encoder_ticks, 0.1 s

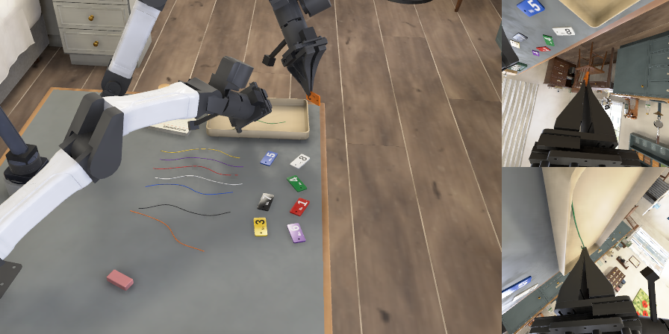R joints 57 71 32 22 85 37, 412 308 35, 38 74 -56, -51 67 54, 0. L joints -12 27 76 48 50 -48, 544 319 134, 50 -55 -67, 73 68 0, 2. Camera 639 -766 795, -16 75 -64, 98 21 1
2692,2850,2410,2295,3017,2470,0,1908,2353,2913,2591,2616,1497,2

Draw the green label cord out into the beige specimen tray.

2692,2850,2410,2295,3017,2470,15,1908,2353,2913,2591,2616,1497,0
